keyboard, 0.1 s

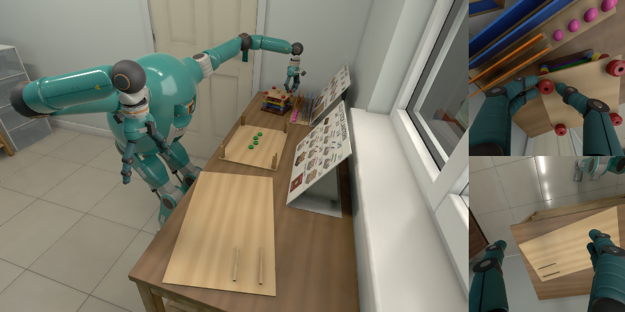R -227 415 557, 0 100 0, 44 0 90, 126, tips 0 -75 146, 12 74 147, -12 74 147. L 360 543 1507, 1 100 0, -78 0 -63, 27, tips 0 23 145, 12 -22 146, -12 -22 146. Base. Camera 666, 2 57 82, 100 -3 0

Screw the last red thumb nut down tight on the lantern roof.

L> d1 q12
